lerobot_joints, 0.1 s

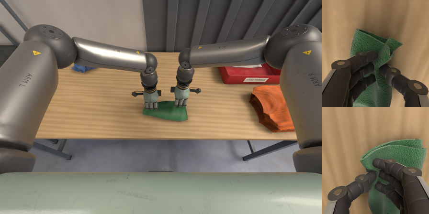R joints 94 17 -121 84 -61 6 -22, 562 -108 859, 1 0 -100, -100 1 -1, 2, tips 0 -7 143, 23 5 144, 0 13 147, -23 5 145. L joints 93 10 -122 82 -59 7 -17, 546 51 849, 0 -1 -100, 100 -1 0, 8, tips 0 16 145, 23 -5 146, 0 -9 146, -23 -4 146. Torso joints 780. Base. Head 0 57. Camera 126 0 1493, 54 0 -84, 0 -100 0
{"right_j1.pos": 94.1, "right_j2.pos": 17.2, "right_j3.pos": -120.7, "right_j4.pos": 84.1, "right_j5.pos": -60.7, "right_j6.pos": 6.2, "right_j7.pos": -22.0, "right_grip.pos": 2, "right_thumb_x.pos": 0.0, "right_thumb_y.pos": -7.2, "right_thumb_z.pos": 143.2, "right_index_x.pos": 23.0, "right_index_y.pos": 4.9, "right_index_z.pos": 144.2, "right_middle_x.pos": 0.0, "right_middle_y.pos": 12.6, "right_middle_z.pos": 147.3, "right_ring_x.pos": -23.0, "right_ring_y.pos": 5.0, "right_ring_z.pos": 144.6, "left_j1.pos": 93.4, "left_j2.pos": 9.7, "left_j3.pos": -121.9, "left_j4.pos": 82.4, "left_j5.pos": -58.8, "left_j6.pos": 7.3, "left_j7.pos": -17.0, "left_grip.pos": 6, "left_thumb_x.pos": 0.0, "left_thumb_y.pos": 16.1, "left_thumb_z.pos": 144.9, "left_index_x.pos": 23.0, "left_index_y.pos": -4.8, "left_index_z.pos": 146.4, "left_middle_x.pos": 0.0, "left_middle_y.pos": -9.1, "left_middle_z.pos": 146.4, "left_ring_x.pos": -23.0, "left_ring_y.pos": -4.2, "left_ring_z.pos": 146.4, "t1.pos": 780.4, "forward.pos": 0.0, "left.pos": 0.0, "turn_left.pos": 0.0, "pan.pos": 0.0, "tilt.pos": 57.3}

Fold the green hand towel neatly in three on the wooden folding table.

{"right_j1.pos": 92.8, "right_j2.pos": 16.1, "right_j3.pos": -121.4, "right_j4.pos": 81.0, "right_j5.pos": -59.8, "right_j6.pos": 6.6, "right_j7.pos": -23.5, "right_grip.pos": 0, "right_thumb_x.pos": 0.0, "right_thumb_y.pos": 0.9, "right_thumb_z.pos": 139.1, "right_index_x.pos": 23.0, "right_index_y.pos": 3.8, "right_index_z.pos": 143.7, "right_middle_x.pos": 0.0, "right_middle_y.pos": 3.3, "right_middle_z.pos": 143.7, "right_ring_x.pos": -23.0, "right_ring_y.pos": 3.4, "right_ring_z.pos": 143.9, "left_j1.pos": 92.1, "left_j2.pos": 8.2, "left_j3.pos": -123.7, "left_j4.pos": 78.7, "left_j5.pos": -56.9, "left_j6.pos": 8.2, "left_j7.pos": -18.3, "left_grip.pos": 0, "left_thumb_x.pos": 0.0, "left_thumb_y.pos": 2.8, "left_thumb_z.pos": 139.4, "left_index_x.pos": 23.0, "left_index_y.pos": 1.1, "left_index_z.pos": 143.6, "left_middle_x.pos": 0.0, "left_middle_y.pos": -2.6, "left_middle_z.pos": 144.0, "left_ring_x.pos": -23.0, "left_ring_y.pos": 1.8, "left_ring_z.pos": 143.8, "t1.pos": 784.7, "forward.pos": 0.0, "left.pos": -0.1, "turn_left.pos": 0.0, "pan.pos": 0.0, "tilt.pos": 57.3}
